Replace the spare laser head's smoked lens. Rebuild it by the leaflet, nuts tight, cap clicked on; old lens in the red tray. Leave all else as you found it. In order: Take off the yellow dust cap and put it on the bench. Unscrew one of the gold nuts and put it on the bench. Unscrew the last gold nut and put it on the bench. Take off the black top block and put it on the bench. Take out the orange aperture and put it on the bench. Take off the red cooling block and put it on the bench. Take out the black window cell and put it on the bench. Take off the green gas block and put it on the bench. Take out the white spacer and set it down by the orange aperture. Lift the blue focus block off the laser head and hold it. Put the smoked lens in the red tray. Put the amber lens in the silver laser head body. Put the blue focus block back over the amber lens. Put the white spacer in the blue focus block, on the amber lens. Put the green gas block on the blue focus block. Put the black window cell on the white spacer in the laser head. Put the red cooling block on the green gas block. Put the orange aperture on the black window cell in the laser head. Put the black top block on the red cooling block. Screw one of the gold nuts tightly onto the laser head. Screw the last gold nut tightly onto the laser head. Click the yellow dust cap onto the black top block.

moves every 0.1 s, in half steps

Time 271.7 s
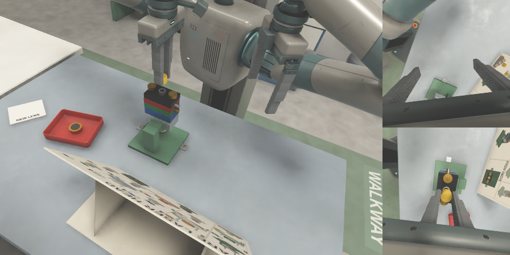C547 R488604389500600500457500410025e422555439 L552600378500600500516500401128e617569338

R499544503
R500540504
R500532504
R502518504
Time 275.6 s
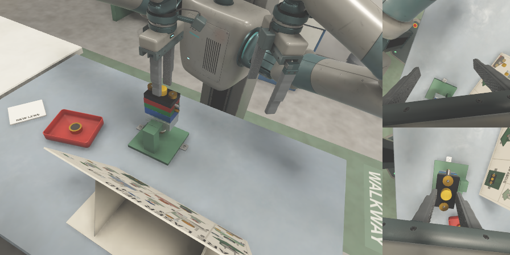C547 R488610389500600500457500410044e420558438 L552600378500600500516500401128e617569338

R498398505500500500540e525434524
R484392518500500500540e517420545
R467406533500500500540e500418566
R441444557500500500540e466450578
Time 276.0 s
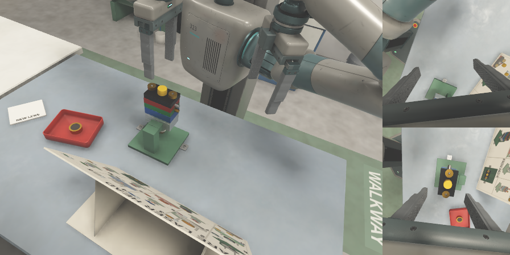C547 R485594392500600500457500410104e423547444 L553600378500600500516500401128e617569338

R418480574500500500538e436484585
R403508585e416512588
R400516589
R401518591
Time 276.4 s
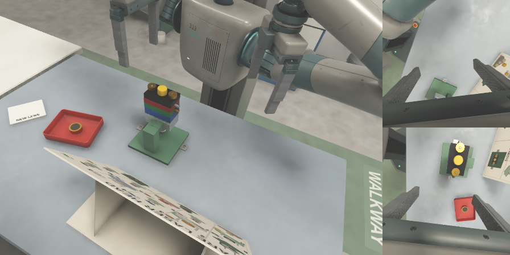C547 R470594405500600500457500410128e411546459 L552600378500600500516500401128e617569338

R404518592
R401518591
R400516592e432536609
R401518591e444520626
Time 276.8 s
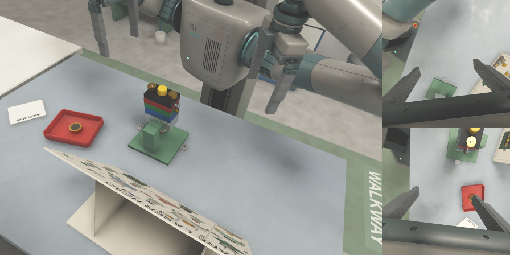C547 R453598419500600499457500410128e397552476 L552600378500600500516500401128e617569338

R405516589e453518626
R420514575e465518603
R441510557
R464506532
